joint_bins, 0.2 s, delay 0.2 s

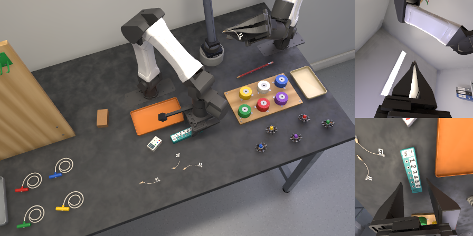R joints 26 0 123 56 91 -65, 296 -229 842, 2 0 -100, -100 -2 -2, 58. L joints 52 -13 142 -75 64 54, 204 -60 1163, 9 -84 54, 84 -22 -49, 4. Camera 802 -421 1863, -48 14 -87, 38 92 -6

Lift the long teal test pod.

130 131 135 118 129 129 197 128 128 128 128 128 128 0
